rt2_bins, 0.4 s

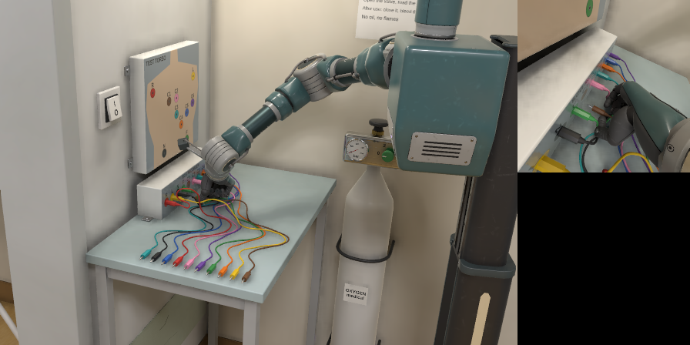R 537 -380 0, 33 -5 -94, -16 -99 0, 10, tips 17 29 106, 18 65 107, 6 43 74, -10 40 66, -22 39 60. Base. Camera 222 1074 656, 11 -93 -36, -99 -13 4

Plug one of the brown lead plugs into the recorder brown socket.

0 128 128 128 128 128 128 242 129 132 128 128 124 128 128 128 128 128 128 128 128 128 128 128 128 128
